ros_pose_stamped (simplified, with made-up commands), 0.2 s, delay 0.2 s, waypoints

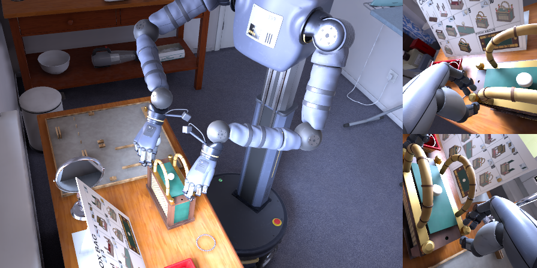R 553 -77 147, 0 0 -100, 93 36 0, 21, tips 15 29 124, 24 65 126, 6 64 125, -9 40 61, -22 40 56. L 549 124 148, 0 -1 -100, -97 -26 0, 20, tips 15 -30 124, 24 -65 126, 6 -64 126, -10 -41 62, -22 -39 54. Base. Camera 1247 684 1202, -58 -46 -67, -68 73 9
right_pose: {position: {x: 0.5532, y: -0.0769, z: 0.1475}, orientation: {x: 0.564, y: 0.826, z: -0.001, w: 0.003}}
right_gripper: {position: 0.0206}
right_thumb: {thumb_x: 0.0152, thumb_y: 0.0288, thumb_z: 0.1244}
right_index: {index_x: 0.0241, index_y: 0.0647, index_z: 0.1255}
right_middle: {middle_x: 0.0058, middle_y: 0.0641, middle_z: 0.1251}
right_ring: {ring_x: -0.0094, ring_y: 0.0399, ring_z: 0.0614}
right_little: {little_x: -0.0218, little_y: 0.0395, little_z: 0.0563}
left_pose: {position: {x: 0.5489, y: 0.1238, z: 0.1481}, orientation: {x: 0.793, y: -0.610, z: 0.004, w: 0.005}}
left_gripper: {position: 0.0204}
left_thumb: {thumb_x: 0.0147, thumb_y: -0.0295, thumb_z: 0.1242}
left_index: {index_x: 0.0236, index_y: -0.0655, index_z: 0.1259}
left_middle: {middle_x: 0.0062, middle_y: -0.0644, middle_z: 0.1255}
left_ring: {ring_x: -0.0098, ring_y: -0.0406, ring_z: 0.0617}
left_little: {little_x: -0.0217, little_y: -0.0395, little_z: 0.0541}
base: {forward: 0.0000, left: 0.0000, turn_left: 0.000}

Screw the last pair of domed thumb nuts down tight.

right_pose: {position: {x: 0.5535, y: -0.0750, z: 0.1483}, orientation: {x: 0.563, y: 0.827, z: 0.001, w: 0.002}}
right_thumb: {thumb_x: 0.0154, thumb_y: 0.0292, thumb_z: 0.1244}
right_index: {index_x: 0.0241, index_y: 0.0645, index_z: 0.1256}
right_middle: {middle_x: 0.0068, middle_y: 0.0652, middle_z: 0.1251}
right_ring: {ring_x: -0.0104, ring_y: 0.0400, ring_z: 0.0663}
right_little: {little_x: -0.0209, little_y: 0.0388, little_z: 0.0597}
left_pose: {position: {x: 0.5490, y: 0.1238, z: 0.1470}, orientation: {x: 0.795, y: -0.606, z: -0.001, w: 0.002}}
left_gripper: {position: 0.0213}
left_thumb: {thumb_x: 0.0148, thumb_y: -0.0289, thumb_z: 0.1243}
left_index: {index_x: 0.0236, index_y: -0.0645, index_z: 0.1249}
left_middle: {middle_x: 0.0061, middle_y: -0.0651, middle_z: 0.1255}
left_ring: {ring_x: -0.0098, ring_y: -0.0407, ring_z: 0.0650}
left_little: {little_x: -0.0207, little_y: -0.0386, little_z: 0.0594}
base: {forward: -0.0001, left: 0.0000, turn_left: 0.000}
